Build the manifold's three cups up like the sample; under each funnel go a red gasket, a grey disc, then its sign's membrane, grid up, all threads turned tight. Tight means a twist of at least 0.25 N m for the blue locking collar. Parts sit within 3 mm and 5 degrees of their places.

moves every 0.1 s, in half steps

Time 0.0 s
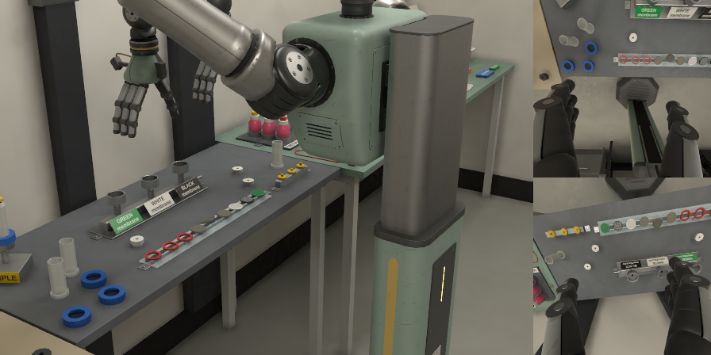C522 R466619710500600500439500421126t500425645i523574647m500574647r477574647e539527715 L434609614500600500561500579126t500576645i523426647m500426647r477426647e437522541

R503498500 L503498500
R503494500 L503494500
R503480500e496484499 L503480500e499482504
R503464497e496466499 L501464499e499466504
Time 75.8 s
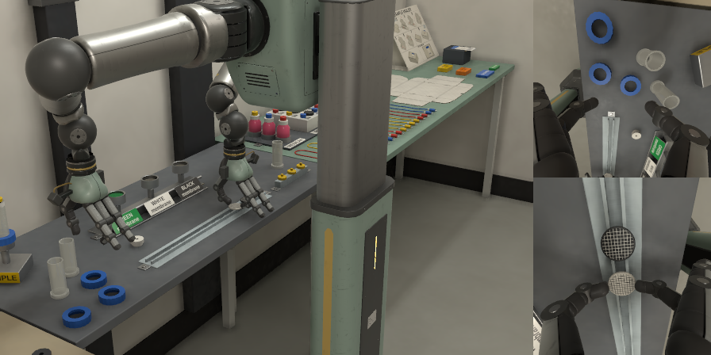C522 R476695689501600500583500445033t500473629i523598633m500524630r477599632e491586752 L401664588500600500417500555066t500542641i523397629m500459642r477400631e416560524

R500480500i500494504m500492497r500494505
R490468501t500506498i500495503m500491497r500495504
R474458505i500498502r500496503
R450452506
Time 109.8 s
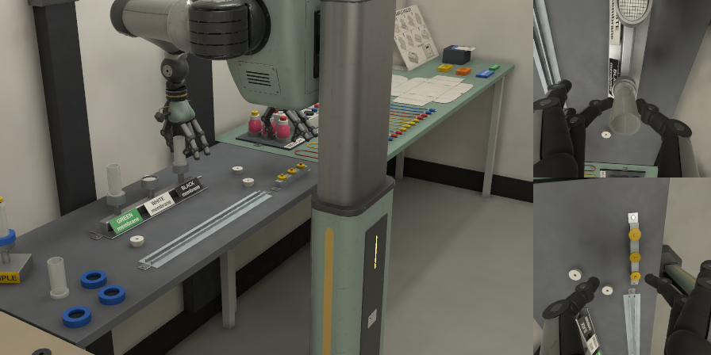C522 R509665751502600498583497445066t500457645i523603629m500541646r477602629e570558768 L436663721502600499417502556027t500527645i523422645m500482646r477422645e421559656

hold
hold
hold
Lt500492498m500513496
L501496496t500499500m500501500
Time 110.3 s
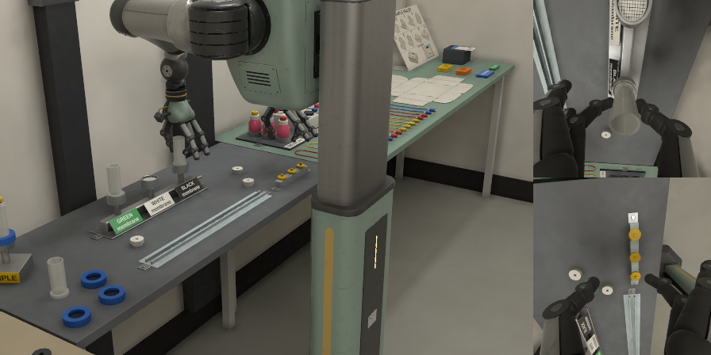C522 R509665751502600498583497445066t500457645i523603629m500541646r477602629e570558768 L436663721502600499417502556028t500527645i523422645m500482646r477422645e421559656

Lt500501500m500499500
L500496497t500501500
Lm500500499
L500496497t500501500
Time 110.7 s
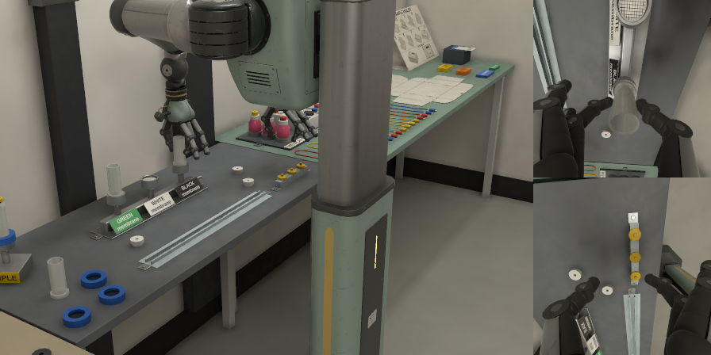C522 R509665751502600498583497445066t500457645i523603629m500541646r477602629e570558768 L436663721502600499417502556032t500529645i523422645m500479647r477422645e421559656

L501482496t500505500i500498499m500496500r500498499
L501464496t500510500i500488494m500487500r500487493
L500444497t500512500i500483491m500484500r500486492
L497432491t500513500i500486492m500485500r500486492
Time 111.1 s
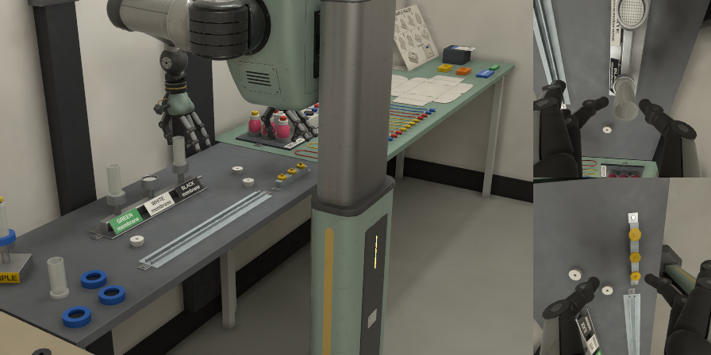C522 R509665751502600498583497445066t500457645i523603629m500541646r477602629e570558768 L436655721502600499417502556049t500536645i523413640m500470646r477413641e419555655

L488444462t500512500i500487491m500487500r500488491
L474462427t500512500i500491492m500488500r500490492
L465476409t500512500i500493494m500488500r500495496e438474430
L464486402t500513500i500497497m500488500r500493493
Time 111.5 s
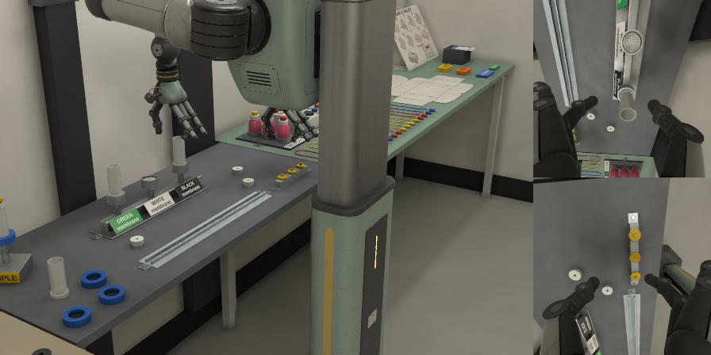C522 R509665751502600498583497445066t500457645i523603629m500541646r477602629e570558768 L431646708501600499417502556077t500549645i523401632m500455647r477403634e408547643

L465490400499498499500i500496496m500491500
L465492403t500505500i500496496r500496496
L465494403499500499500t500501500r500498498
L464496402t500499500
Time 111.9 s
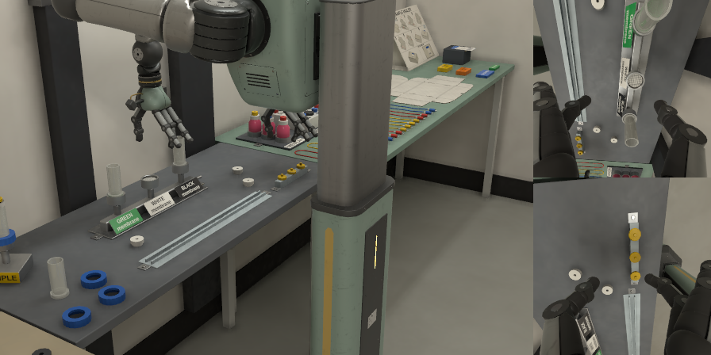C522 R510665751502600498583497445066t500457645i523603629m500541646r477602629e571559768 L423645687502600499417502555093t500557645i523402633m500446647r477401632e396545624

L462498400t500499500e466490410
L464498399i500496496r500498498e472488408
L464498402
L465500403
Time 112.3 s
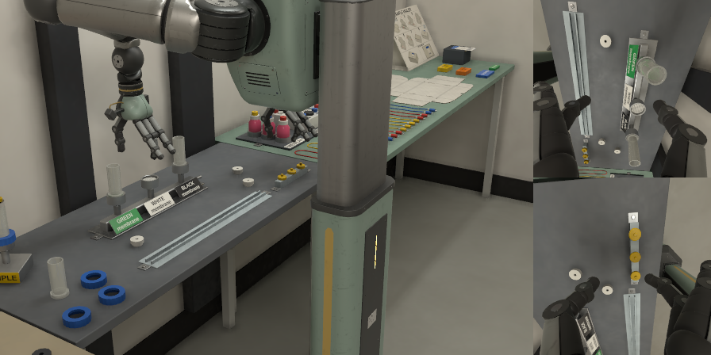C522 R509665751502600498583498445066t500457645i523603629m500541646r477602629e571558768 L414644665502600499417502555092t500556645i523402633m500446647r477403634e390543603

L465500403r500498498
L464502402i500496496
L462504400
L462506400e510502401
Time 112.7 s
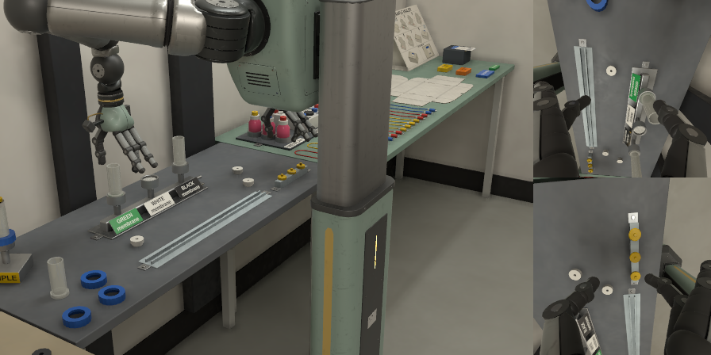C522 R509665751502600498583497445066t500457645i523603629m500541646r477602629e571558768 L406645644502600499417502555092t500556645i523402633m500446647r477404635e389544579

L464508402i500494494e516504401
L465508403e522510399
L465512403e527514404
Re497504500 L465514403i500496496
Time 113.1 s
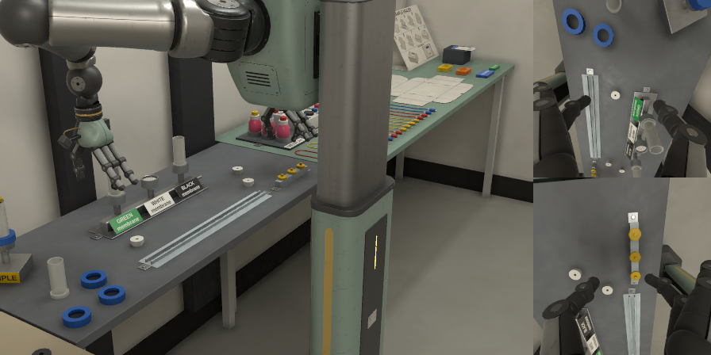C522 R509665751502600498583498445066t500457645i523603629m500541646r477602629e570558768 L398647623502600499417502555092t500556645i523401632m500446647r477405635e394546557

L464518402
L464520405
L465524406
L468530409
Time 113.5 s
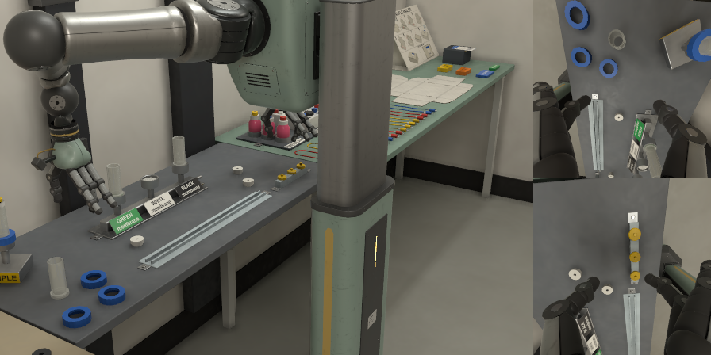C522 R509664751502600498583498445066t500457645i523603629m500541646r477602629e571559768 L390652602502600499417502555092t500556645i523402633m500446647r477405635e404552537

L470540415i500496496
L472546422
L478550440
L487548463499500501500
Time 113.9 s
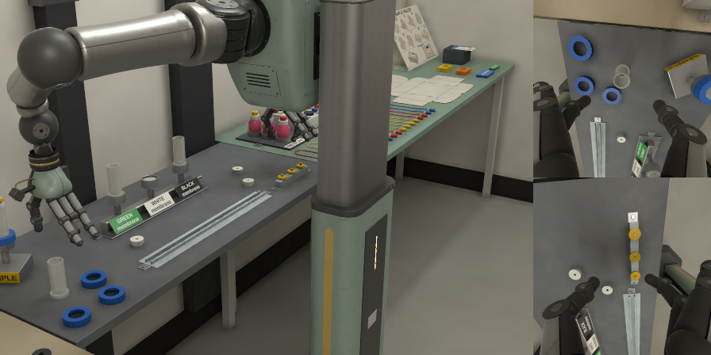C522 R509664751502600499583498445066t500457645i523603629m500541646r477602629e571559768 L384662585502600499417502555092t500556645i523402633m500446647r477405635e412557528

L495540480i500496496
L499526493
L500512497
hold
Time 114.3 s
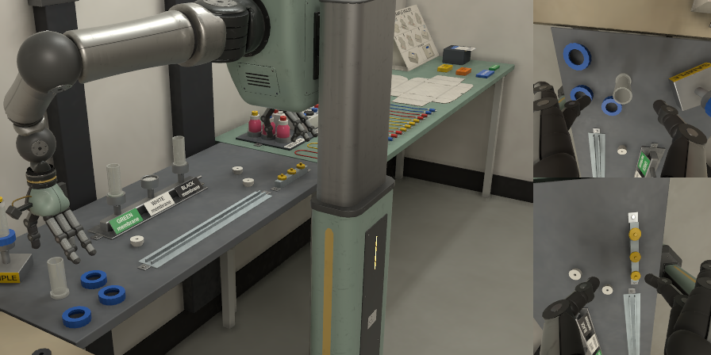C522 R509665751502600498583497445066t500457645i523603629m500541646r477602629e571559768 L382669583502600499417503555092t500556645i523402633m500446647r477405635e411558529

Li500496496
hold
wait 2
L503498500i500496496
L503498503
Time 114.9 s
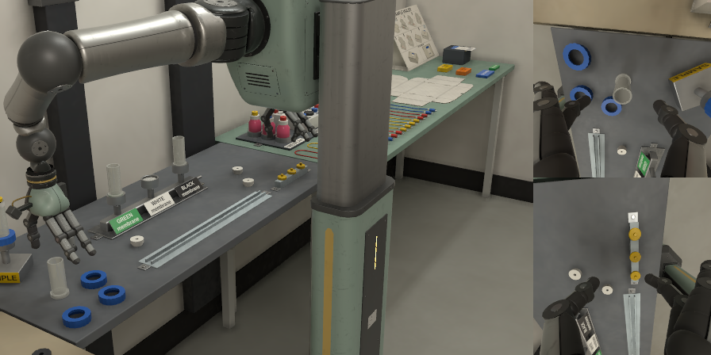C522 R509665751502600498583497445066t500457645i523603629m500541646r477602629e571559768 L383669583502600499417502555092t500556645i523402634m500446647r477405635e411558529

hold
hold
hold
L501512499t500497500i500495495m500503500r500493494
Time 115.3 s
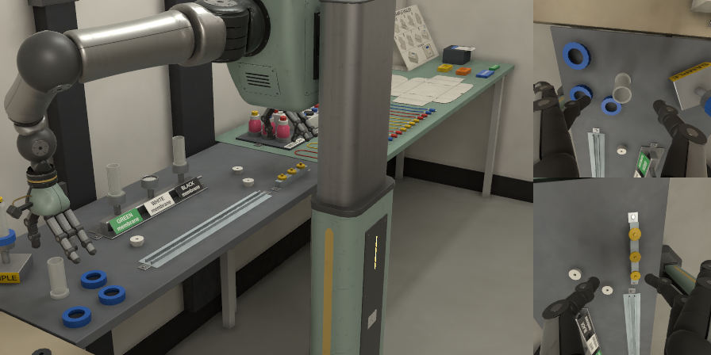C522 R509665751502600499583497445066t500457645i523603629m500541646r477602629e571559768 L383669583502600499417502555092t500556645i523403634m500446647r477405635e411558529

L504528499t500493500m500507500e494512508
L504544499t500490500m500510500e491522514
L504554499t500490500m500512500e486522520
L501552499t500492500m500512500e486518520
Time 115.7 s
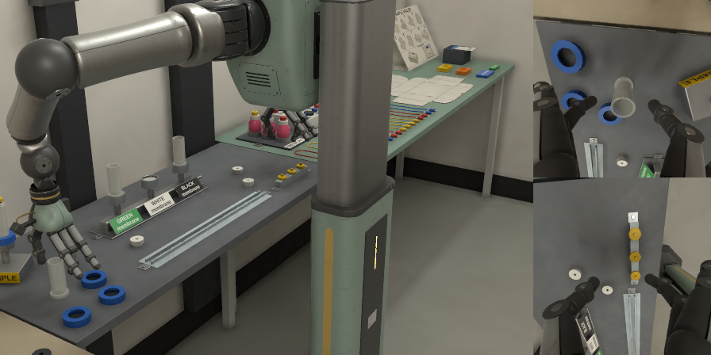C522 R509664751502600498583497445066t500457645i523603629m500541646r477602629e571558768 L383680583503600498417503555072t500547645i523402633m500457647r477400632e408562532

L500540500t500494500m500512500
L501526499t500495500m500512500
L501514499t500494500m500512500
Lt500492500m500512500
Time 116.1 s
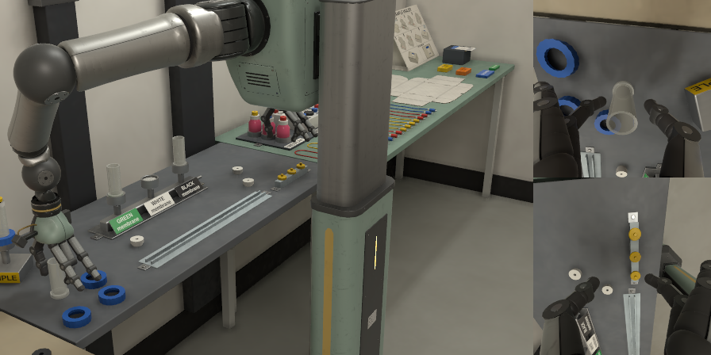C522 R509665751502600499583497445066t500457645i523603629m500541646r477602629e571558768 L383685583502600499417503555053t500541645i523402633m500471647r477400631e407564534

L503500500t500490500m500511500
Lt500489500m500505500
L501498499t500488500m500505500
Lt500487500
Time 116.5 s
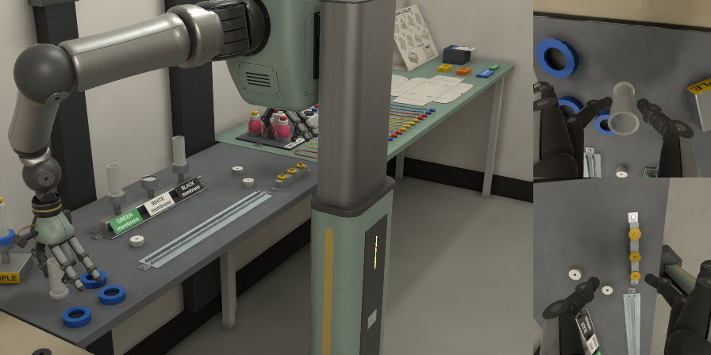C522 R509665751502600498583497445066t500457645i523603629m500541646r477602629e571558768 L383685583502600499417502555033t500530645i523402633m500479647r477400631e407564534

Lt500497499m500505499
L501490499t500494498i500497498m500514496r500500499
L503478503t500489495i500501500m500524490r500503502
L507466516t500484494i500504503m500527488r500506505
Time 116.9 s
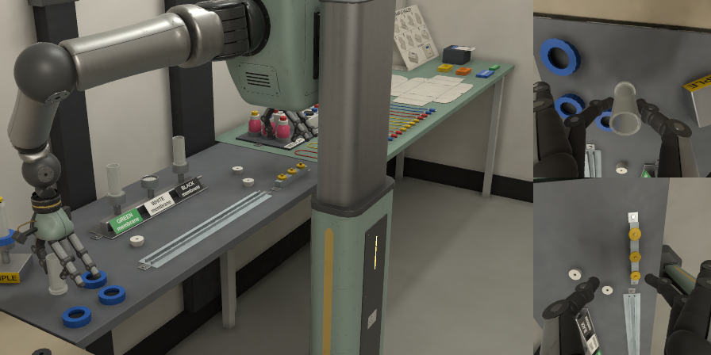C522 R509664751502600499583497445066t500457645i523603629m500541646r477602629e571558768 L383682584502600499417502555028t500528645i523403633m500482646r477404635e407563533

L515458530i500506505m500524489r500505504
L525452551t500482494i500507505m500525489r500504503
L528450570i500507505r500503502
L534448581t500483495i500506504r500503502
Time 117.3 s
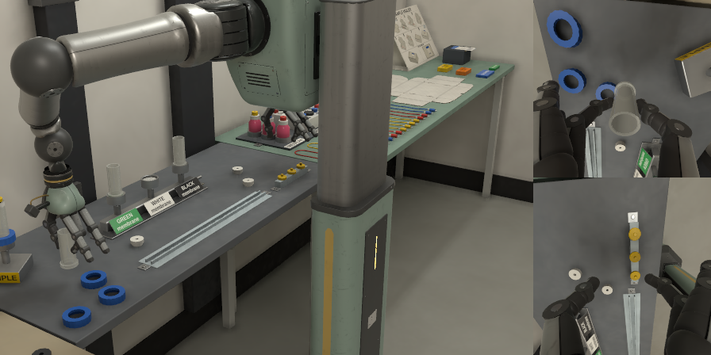C522 R509664751502600499583497445066t500457645i523603629m500541646r477602629e571558768 L388672596502600499417502555027t500527644i523410639m500482646r477409639e405562536

L537450587i500506504e462486553
L537454587r500502501e459484564
L537454590r500503502e458480574
L538458591e459480584
